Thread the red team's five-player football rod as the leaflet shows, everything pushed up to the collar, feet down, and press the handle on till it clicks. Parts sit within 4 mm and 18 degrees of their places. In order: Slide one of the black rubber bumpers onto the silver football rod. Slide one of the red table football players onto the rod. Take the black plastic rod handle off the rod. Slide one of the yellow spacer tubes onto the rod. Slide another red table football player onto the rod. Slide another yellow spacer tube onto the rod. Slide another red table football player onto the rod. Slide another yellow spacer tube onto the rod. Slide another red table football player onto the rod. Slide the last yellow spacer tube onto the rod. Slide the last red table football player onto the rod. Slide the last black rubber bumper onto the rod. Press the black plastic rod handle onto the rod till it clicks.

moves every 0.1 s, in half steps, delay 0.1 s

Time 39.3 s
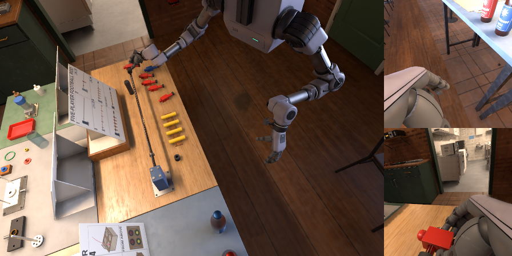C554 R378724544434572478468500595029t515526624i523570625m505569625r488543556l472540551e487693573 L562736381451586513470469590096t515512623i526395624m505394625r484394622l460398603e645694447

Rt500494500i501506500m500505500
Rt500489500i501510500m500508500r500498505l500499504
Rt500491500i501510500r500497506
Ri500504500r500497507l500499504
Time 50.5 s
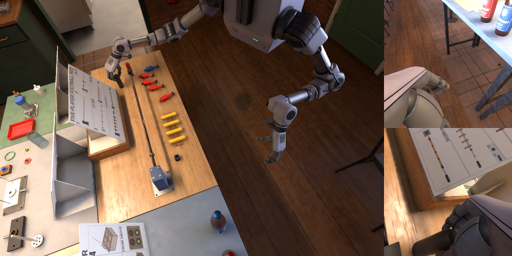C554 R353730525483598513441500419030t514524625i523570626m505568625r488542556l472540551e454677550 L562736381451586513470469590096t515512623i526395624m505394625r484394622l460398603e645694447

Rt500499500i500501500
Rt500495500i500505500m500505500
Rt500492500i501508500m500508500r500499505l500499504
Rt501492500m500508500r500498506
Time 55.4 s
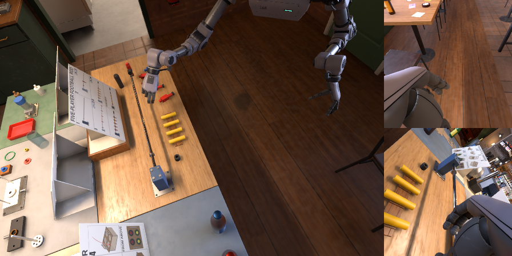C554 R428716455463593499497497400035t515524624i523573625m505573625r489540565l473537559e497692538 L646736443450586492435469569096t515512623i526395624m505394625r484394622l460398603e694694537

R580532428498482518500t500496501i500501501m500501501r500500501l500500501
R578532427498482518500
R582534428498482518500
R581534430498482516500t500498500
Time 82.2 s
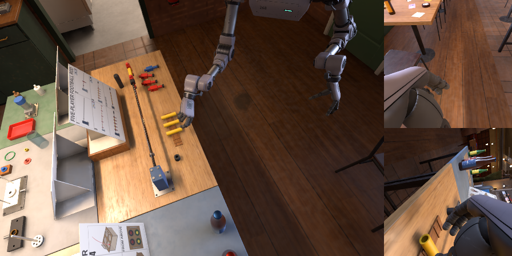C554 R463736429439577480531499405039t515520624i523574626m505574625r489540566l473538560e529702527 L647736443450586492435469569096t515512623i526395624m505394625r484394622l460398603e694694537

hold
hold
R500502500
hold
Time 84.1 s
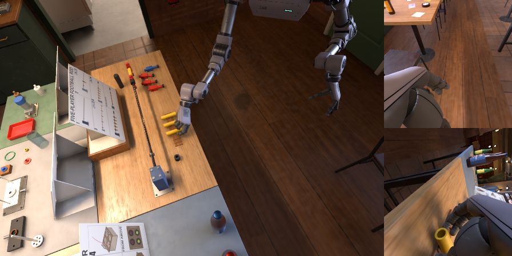C554 R457747426440577480532500405038t515521624i523573626m505573625r489540566l473538560e523699523 L646736443450586492435469569096t515512623i526395624m505394625r484394622l460398603e694694537

Rt500510500i499490500m500490500
Rt500511500i499492500m500489500
Rt500504500i499494500m500495500
Rt500499500i500497500
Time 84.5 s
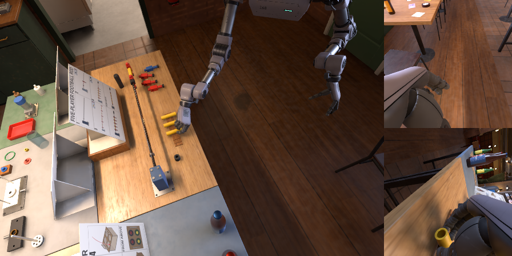C554 R457747426440577480532500405019t515530625i522564626m505563626r489540566l473538560e523699523 L646736443450586492435469569096t515512623i526395624m505394625r484394622l460398603e694694537

Rt500504498i500497498m500498498l500500499
Rt501511497i500496498m500496498r500500497l500500497
Rt502516495i500495498m500495498
Rt502514496i500494499r500500497
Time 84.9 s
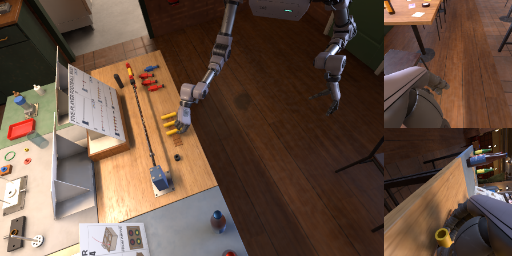C554 R457747426440577480532500405017t515531624i522562625m505562625r489540563l473538557e523699523 L646736443450586492435469569096t515512623i526395624m505394625r484394622l460398603e694694537

R500488500t501513496i499493498m500494497r500500497l500500498
R500468500t501512497l500500498
R496452518500504500500r500500497l500500498
R487442545500514500500m500494498r500501497l500500498
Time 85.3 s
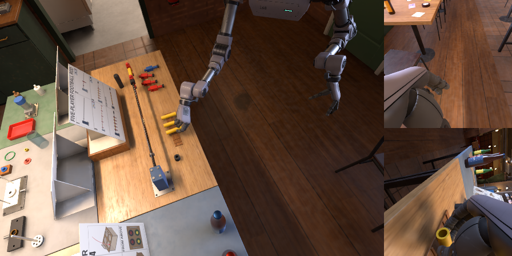C554 R457742427439577480532500405016t515531624i522562625m505562624r489540561l473538555e524699523 L647736443450586492435469569096t515512623i526395624m505394625r484394622l460398603e694694537

R481444572500522502500
R473454588500528502500r500501498l500501498
R469464593500530502500
R463468593500530504500
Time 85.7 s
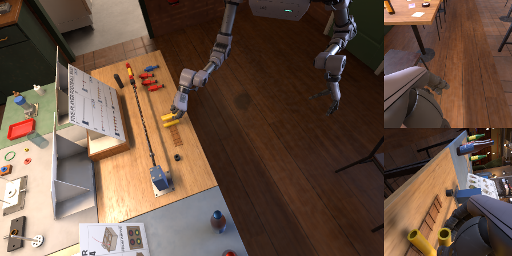C554 R453731443436576490515500401015t515531624i522562625m505561624r488541558l473538553e524704533 L647736443450586492435469569096t515512623i526395624m505394625r484394622l460398603e694694537

R456472594502530504500r500501499l500501499
R453476590502530502500
R449476587500532502500
R447478587500530502500r500501499l500501499
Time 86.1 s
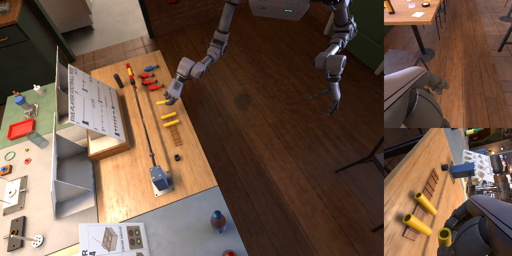C554 R442725466434575506490499401015t515531624i522562625m505561624r488542556l472539552e518707551 L646736443449586492435469569096t515512623i526395624m505394625r484394622l460398603e694694537

R445482589500530504500
R443484587500530504500
R441484585502530502500
R439482584502530502500
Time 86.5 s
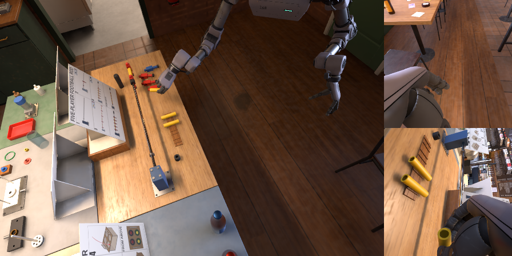C554 R430721486436574521468499405015t515531624i522562625m505561624r488543556l472540551e508703565 L647736443449586492435469569096t515512623i526395624m505394625r484394622l460398603e694694537

R439482584500530504500
R441484587500532504500
R441484587500530502500
R439484586500530502500
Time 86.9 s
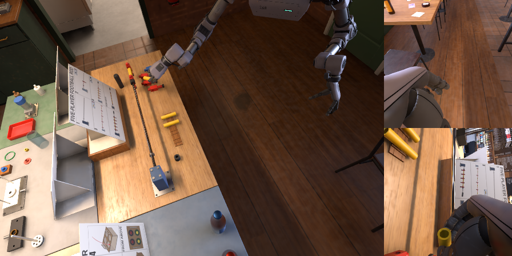C554 R419718503440573533450498414015t515531624i522562625m505561624r488543556l472540551e499697575 L647736443449586492435469569096t515512623i526395624m505394625r484394622l460398603e694694537

R439484584502530502500
R440484582502530502500
R440484582500530504500
R435486586500530504500
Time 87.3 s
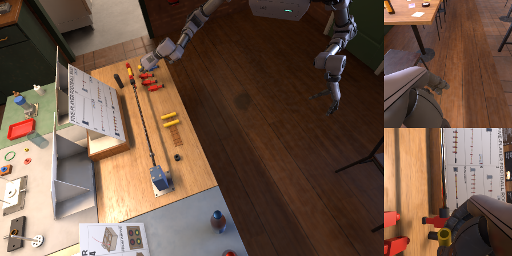C554 R406714522448572546432497427015t515531624i522562625m505561624r488543556l472540551e488685587 L647736443449586492435469569096t515512623i526395624m505394625r484394622l460398603e694694537

R433490584500528502500
R432490580500528502500
R428494575500528502500
R424498575500528504500
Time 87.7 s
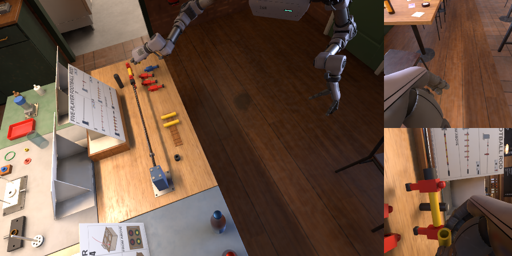C554 R389712543459572557416495446015t515532624i522562625m505561624r488543556l472540551e479671593 L646736443449586492435469569096t515512623i526395624m505394625r484394622l460398603e694694537

R421502570502528504500
R417506566502528504500
R425522551500522502500
R439544530500516502500
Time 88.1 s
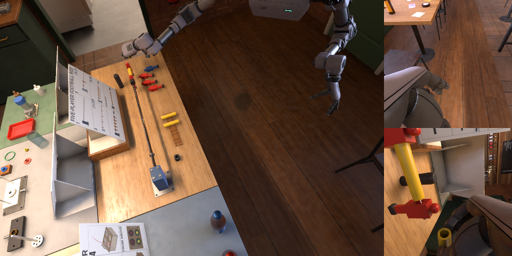C554 R372714557470571564407493464015t515532624i522562625m505561624r488543556l472540551e477674581 L646736443450586492435469569096t515512623i526395624m505394625r484394622l460398603e694694537

R461556506502508502500
R481556488502502502500
R494538483
R499518488
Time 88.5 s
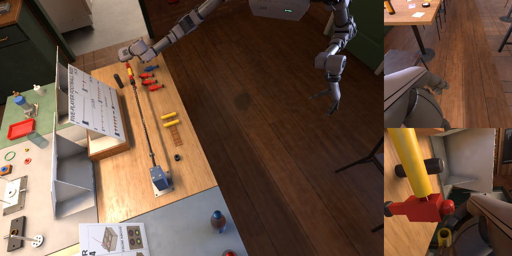C554 R367723558473571565405493468015t515532624i522562625m505561624r488543556l472540551e477677567 L646736443450586492435469569096t515512623i526395624m505394625r484394622l460398603e694694537

Rm500496499
hold
hold
hold
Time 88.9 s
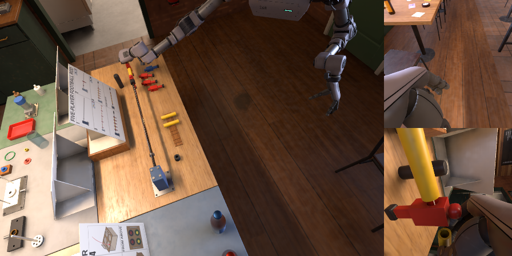C554 R367724557472570565406493468015t515532624i522562625m505561625r488543556l472540551e477678564 L646736443450586492435469569096t515512623i526395624m505394625r484394622l460398603e694694537

hold
hold
R502502500
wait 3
R501500494506500501500
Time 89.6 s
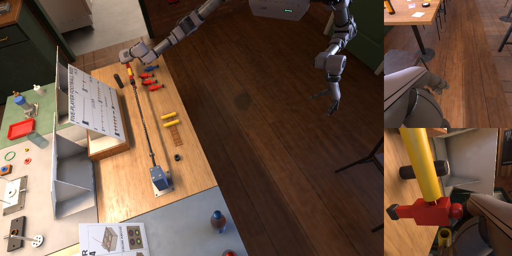C554 R367725557472570565406493468015t515532624i522562625m505561625r488543556l472540551e477678564 L647736443450586492435469569096t515512623i526395624m505394625r484394622l460398603e694694537

R503500490510500503500
R505500486512498505500
R507500487514498505500
R507502487516498506500
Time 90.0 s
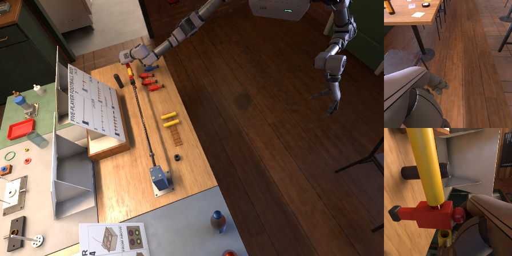C554 R368724555470565570406493466015t515532624i522562625m505561625r488543556l472540551e478680561 L646736443450586492435469569096t515512623i526395624m505394625r484394622l460398603e694694537

R506502484514498505500
R506500482510500503500
R508500477
R512500465502500500500
